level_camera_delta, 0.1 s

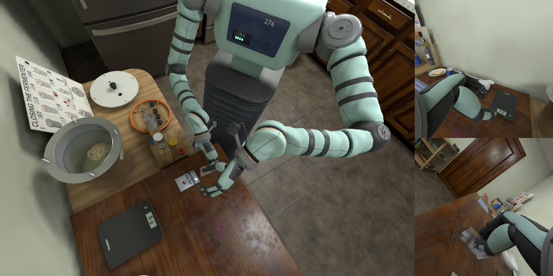R 69 730 232, 5 93 -37, 45 -35 -82, 4, tips 13 29 104, 18 45 106, 3 45 105. L 27 506 125, -70 70 14, 20 0 98, 32, tips 13 -17 105, 18 -61 105, 3 -62 105. Base. Camera 868, 7 90 44, 100 -7 0

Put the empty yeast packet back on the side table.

R524534498503493492496t502513496i499492497m500495497 L500500500500500500499t500500500i500501500m500500500 B500500500
